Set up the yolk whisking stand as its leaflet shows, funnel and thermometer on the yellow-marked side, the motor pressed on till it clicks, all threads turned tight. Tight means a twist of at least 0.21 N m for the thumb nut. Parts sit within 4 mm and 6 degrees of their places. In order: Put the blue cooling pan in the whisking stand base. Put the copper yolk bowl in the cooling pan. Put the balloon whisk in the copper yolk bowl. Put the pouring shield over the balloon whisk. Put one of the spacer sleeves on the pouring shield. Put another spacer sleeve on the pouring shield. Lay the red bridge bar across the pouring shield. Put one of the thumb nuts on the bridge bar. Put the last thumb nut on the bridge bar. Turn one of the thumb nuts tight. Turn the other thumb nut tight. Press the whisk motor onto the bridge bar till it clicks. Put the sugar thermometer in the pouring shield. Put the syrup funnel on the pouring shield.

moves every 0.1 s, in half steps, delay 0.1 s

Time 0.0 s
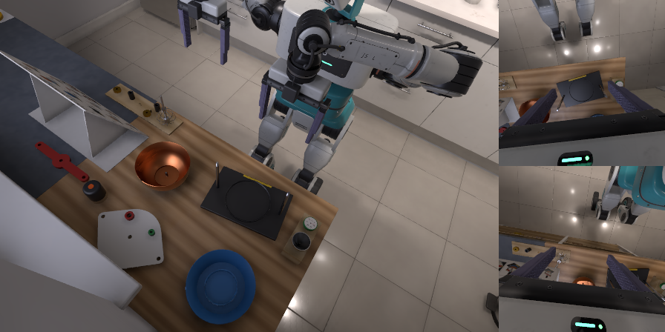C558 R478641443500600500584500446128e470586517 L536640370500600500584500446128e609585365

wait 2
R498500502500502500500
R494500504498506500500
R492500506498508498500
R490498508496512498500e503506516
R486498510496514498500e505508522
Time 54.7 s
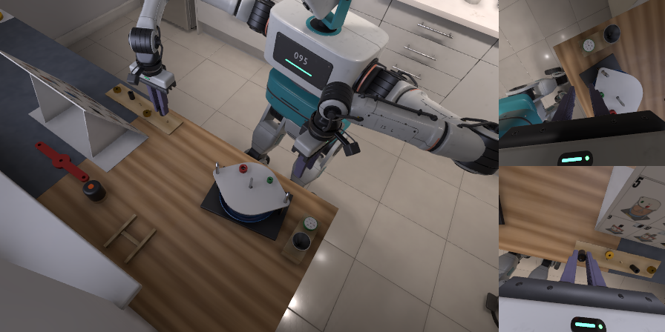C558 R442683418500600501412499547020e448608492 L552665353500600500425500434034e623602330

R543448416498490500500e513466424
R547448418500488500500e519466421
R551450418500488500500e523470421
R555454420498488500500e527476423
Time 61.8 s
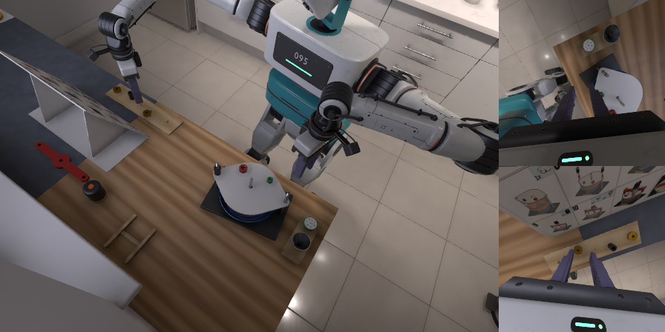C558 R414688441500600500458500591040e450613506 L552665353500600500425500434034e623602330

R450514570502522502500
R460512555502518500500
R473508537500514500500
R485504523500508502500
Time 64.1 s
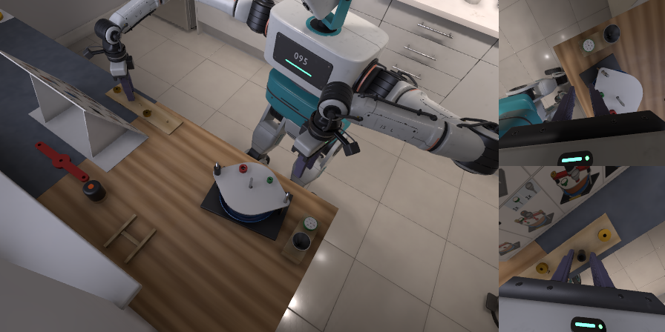C558 R401706459500600500479500598040e451623513 L552665353500600500425500434034e623602330

hold
hold
hold
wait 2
R502472500500498500500
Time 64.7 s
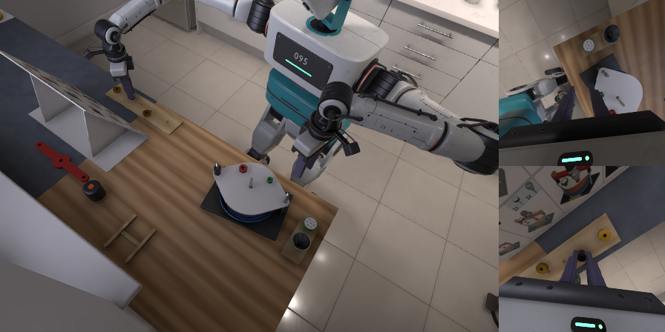C558 R401706459500600501479499598020e450623513 L552665353500600500425500434034e623602331

R508446496500496500500
R526440485500490500500
R545450474500482500500e506482510
R563460462500478498500
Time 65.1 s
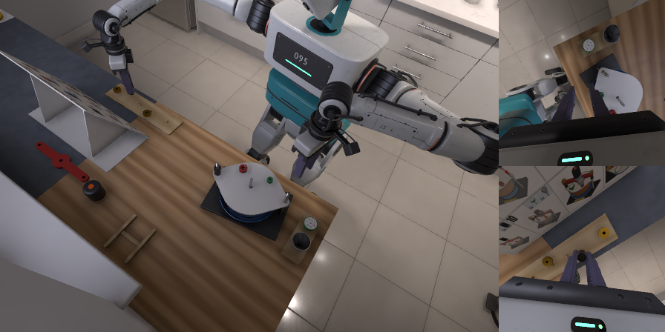C558 R404697457500600500475500597020e451621515 L552665353500600500425500434034e623602331

R572468452500478498500
R568466440500478498500
R558460432500478498500
R550454426500476498500
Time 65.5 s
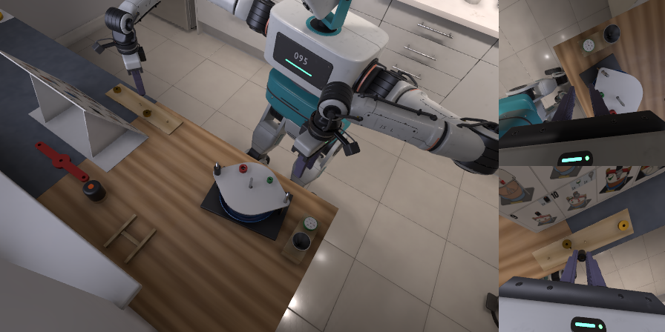C558 R418689447500600500459500591020e452618514 L552665353500600500425500434034e623602330

R548452426500476500500e490464448
R550452430500478500500e494464452
R552454438498480498500e497470456
R546462450498482498500e499476464
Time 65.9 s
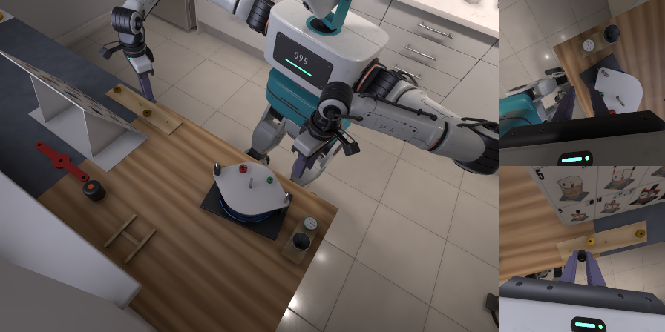C558 R430677430500600501443499582020e450609501 L552665353500600500425500434034e623602330

R537470463500486500500
R525480475500490500500
R515486483500494498500
hold
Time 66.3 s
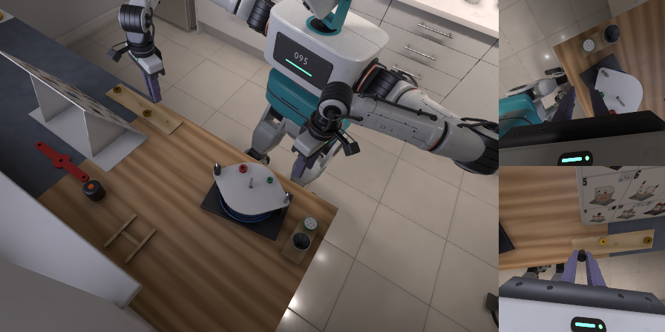C558 R437671423500600501435499576020e450606497 L552665353500600500425500434034e623602330

R502498498
hold
hold
B500500503
B500500511
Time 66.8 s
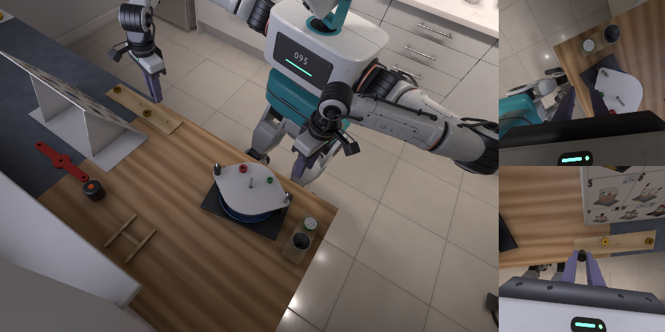C558 R438671422501600500435500576020e450606496 L552665353500600500425500434034e623602330

B500500523
R500500498 B500500536
R500500498500498502500 L502500500 B500500547
R502500498 B500500556
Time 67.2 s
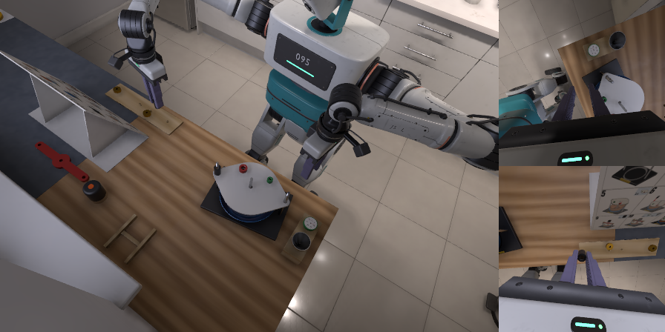C558 R441671411501600500429500570020e446606483 L560665352500600500431500428034e636602336

R502500498 L502500500 B500500564
B500500571
B500500575
L502500500500498500500 B500500576
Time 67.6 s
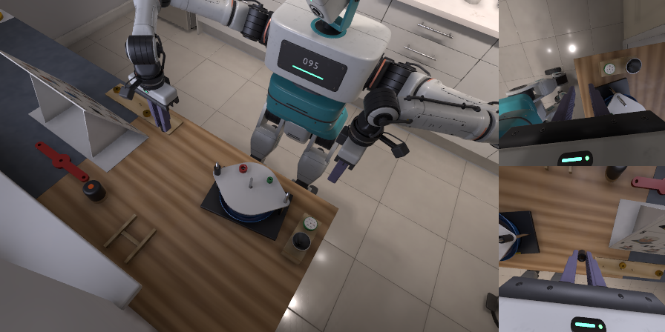C558 R452671385500600501416500554020e442606455 L581665351500600500447500415034e659602351

B500500576
L500500500 B500500574
B500500570
B500500564
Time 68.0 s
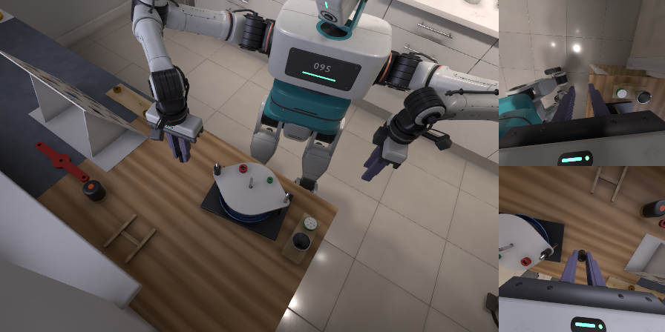C558 R468671361500600501407500536020e444606432 L601665354500600500465500406034e675602368

B500500556
B500500547
L498500500 B500500536
R498500500 B500500524
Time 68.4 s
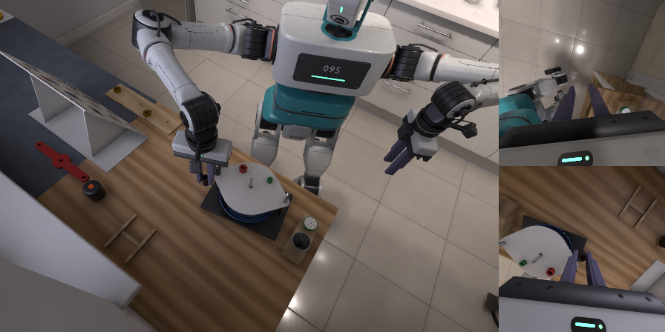C558 R486671344500600501402499519020e449606410 L618665360500600500482500402034e688602386

B500500511
R496500502500502498500 L498500498500502500500
R498500502
hold
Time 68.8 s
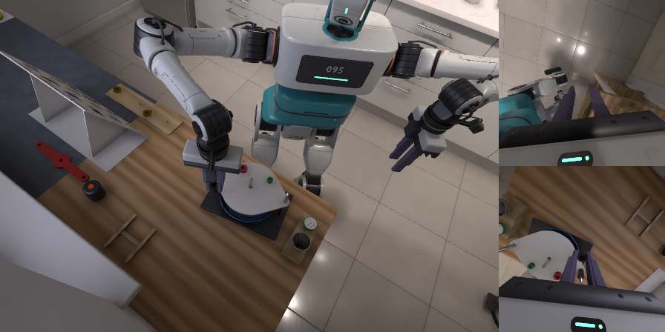C558 R490671341500600500401500515020e451606405 L621665362500600500486500401034e691602391

hold
R530494499500496500500
R562486496500490500500
R588478493500486500500
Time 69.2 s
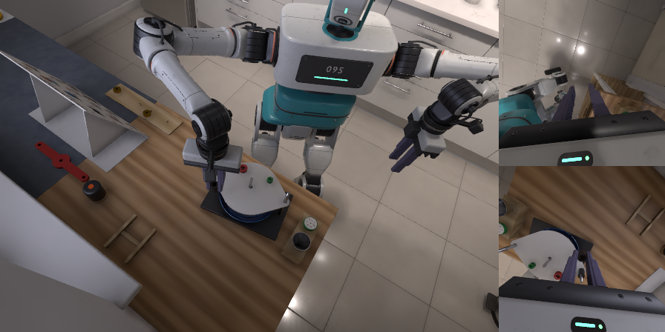C558 R494670341500600500401500513020e454604402 L621665362500600500486500401034e691602391

R600472491500486500500
R602468489500486500500
R602464487500486498500e563466456
R602468489500486498500
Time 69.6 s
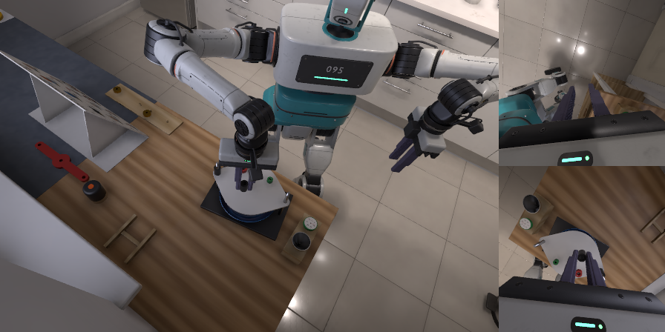C558 R516663339500600501400500502020e466598392 L621665362500600500486500401034e691602391

R600476491498486500500
R588492495498488500500
R570504500500490498500
R548508502500492498500
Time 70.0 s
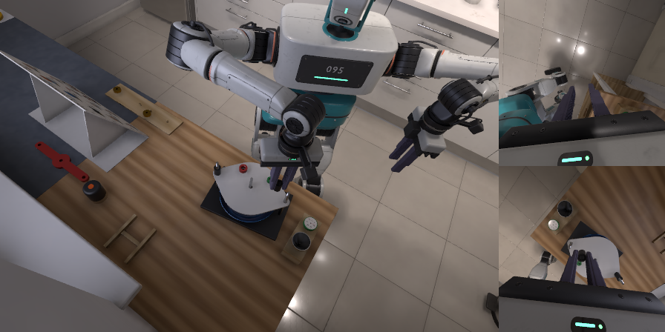C558 R536660337499600500400499493020e479595384 L622665362500600500486500401034e691602391

R530506501
R514504502
hold
hold
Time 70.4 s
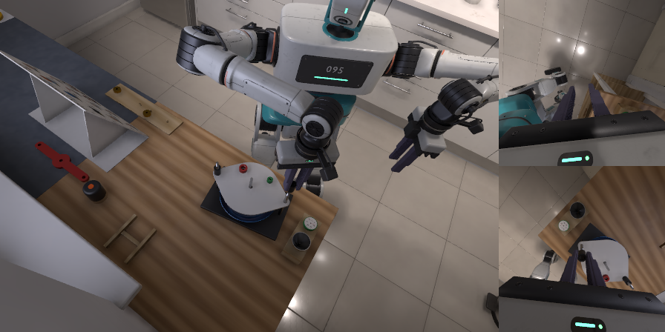C558 R542661338500600500400500490020e481595383 L621665362500600500486500401034e691602391

hold
hold
R500512498
R500526498
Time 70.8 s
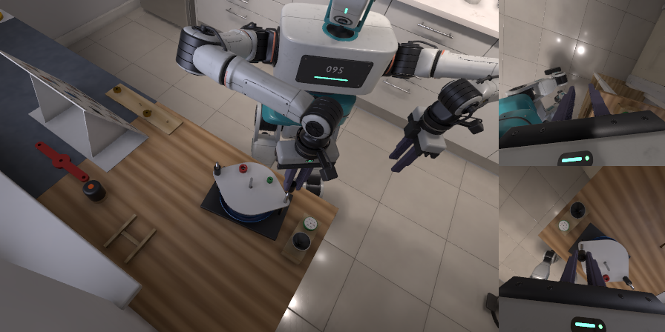C558 R542661338500600500400500490020e481595383 L621665362500600500486500401034e691602391

R500528498
R500522498
R500516500
R500512500
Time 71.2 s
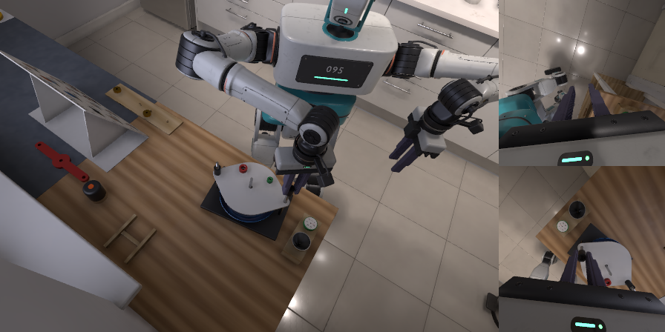C558 R541667337500600500400500490020e481597382 L621665362500600500486500401034e691602391

R500506500
hold
hold
R500522500
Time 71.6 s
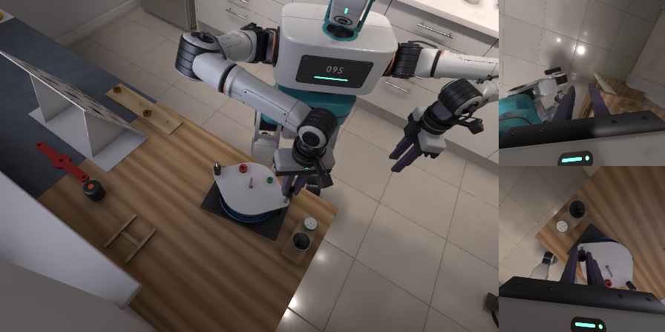C558 R542668337500600500400500490020e481598381 L621665362500600500486500401034e691602391

R500544500
R498552500
R500544500e500512494
R500532500e502506496
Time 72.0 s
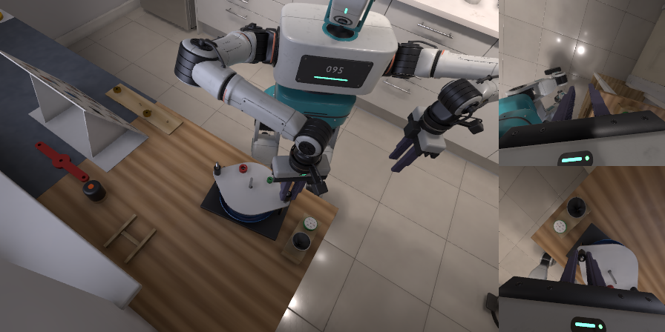C558 R541676338500600500400500490020e480601380 L621665362500600500486500401034e691602391

R500520500
R500510500
hold
hold
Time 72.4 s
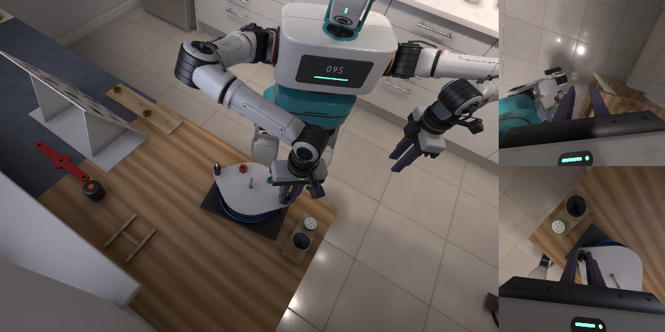C558 R541680338500600500400500490020e480602380 L621665362500600500486500401034e691602391

R500502500500500500516
hold
hold
hold
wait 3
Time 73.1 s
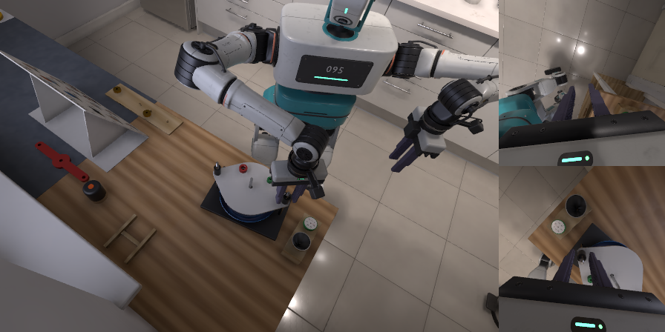C558 R541680338500600500400500490036e480602380 L621665362500600500486500401034e691602391

hold
R498468500500502500516
R494436500498508500500
R480414501492526500500
R458414503488544500500
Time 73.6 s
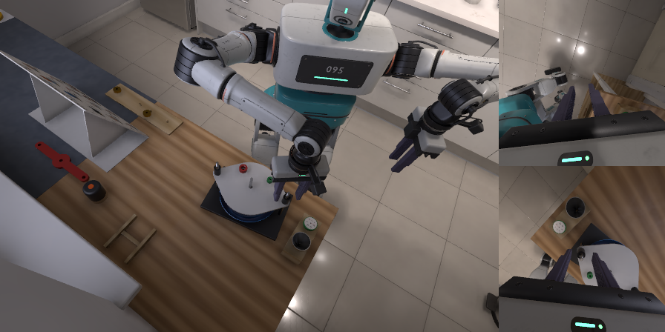C558 R541673337500600499400500493052e479599381 L621665362500600500486500401034e691602391

R430430508488550502500
R406454511488550502500
R392476514488548504500e436490564
R388492516490544506500e440498564
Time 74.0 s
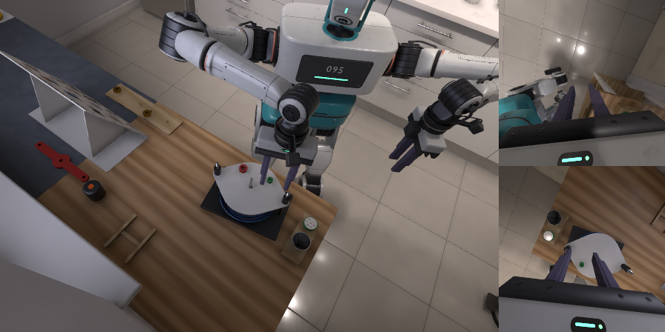C558 R527658339497599490404500527052e469593392 L622665362500600500486500401034e691602391

R388500516490542506500e444508560
R388504516492542506500
R386506516492540508500
R386506516492540508500
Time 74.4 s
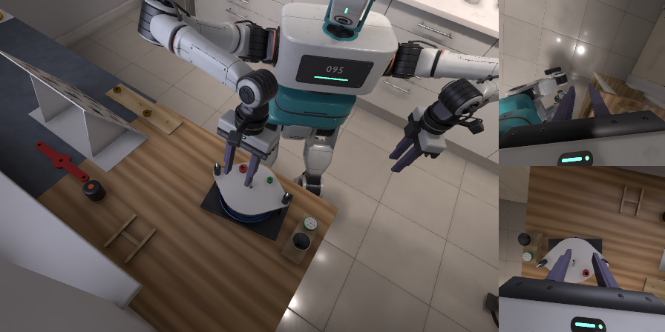C558 R502658342490598484418501557052e456594406 L621665362500600500486500401034e691602391

R387508518492540510500
R387508518494538510500e470522547
R387508518494538510500
R387508518494538510500
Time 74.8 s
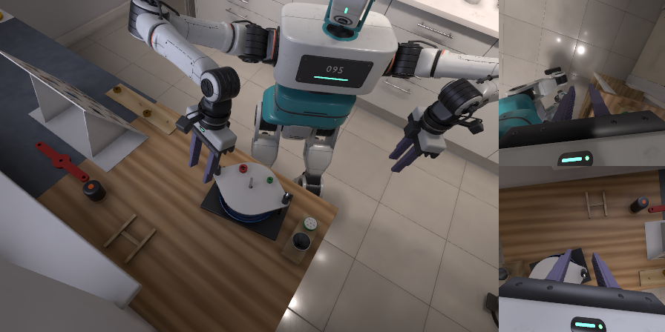C558 R478659345479596483438501579052e447601417 L621665362500600500486500401034e691602391

R387510518496538510500
R387510518496538512500
R387512520498538512500
R387512520498538512500e491518520
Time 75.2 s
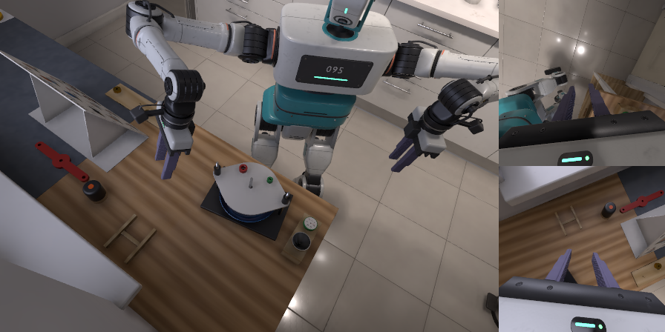C558 R450662350467594488467500594052e441610426 L621665362500600500486500401034e691602391

R389514520498536512500e491520518
R389514520498536512500e492524508
R389516520500536512500
R391518520500536512500
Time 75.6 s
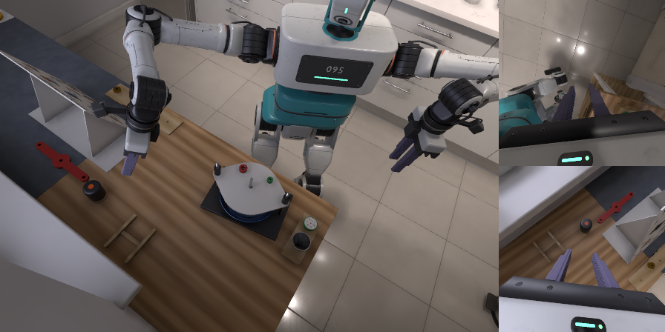C558 R428664354459591496491500600052e439613429 L621664362500600500486500401034e691602391

R393522520500534512500
R395530522500534510500
R403548521500536512500
R415564519502536512500e505520468
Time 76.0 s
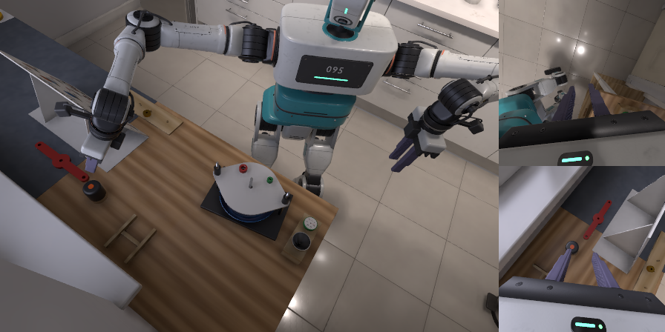C558 R405670358454588509518499598052e439616427 L621665362500600500486500401034e691602391

R433580516504534512500e507528458
R447588516504532510500e510528454
R458580511502528508500e512530454
R468566507500522508500
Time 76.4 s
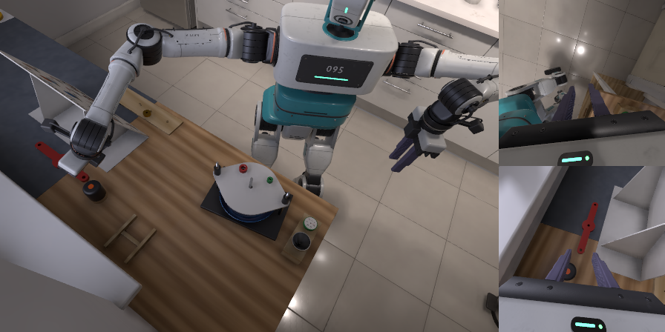C558 R388688363452584526546499589052e442622416 L621665362500600500486500401034e691602391

R480548505500514506500
R488530502500508502500
R494512500500504502500
R500504498
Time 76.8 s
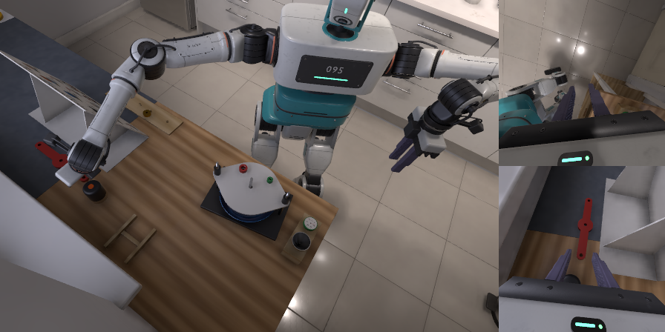C558 R384697365452582532555500584052e443625411 L621665362500600500486500401034e691602391

hold
R500500500
hold
hold
R490518508500500498500
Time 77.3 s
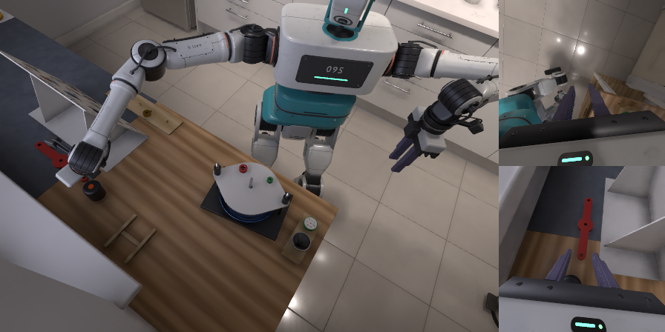C558 R384697364452582532555500583052e444625411 L621665362500600500486500401034e691602391

R481538517
R477546519
R478542515
R484532511
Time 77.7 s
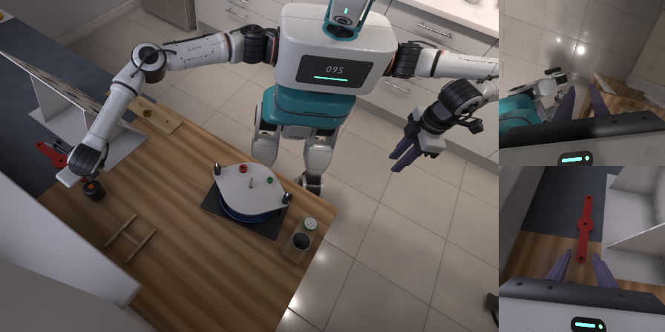C558 R380704367452582532555499583052e443628411 L621665362500600500486500401034e691602391

R488520508
R494510504
hold
hold
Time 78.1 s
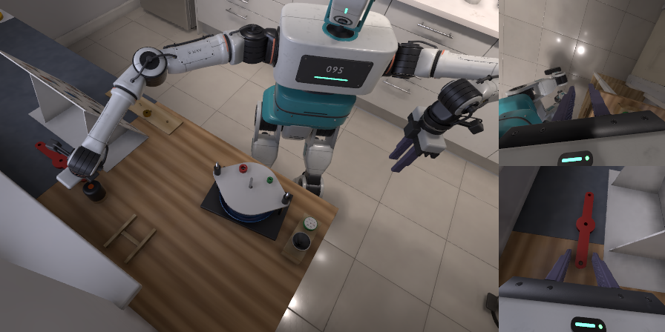C558 R378709369452582532555500583052e444631410 L621665362500600500486500401034e691602391

hold
R500500500500502500460
R500500500500502500460
R500500500500500500460
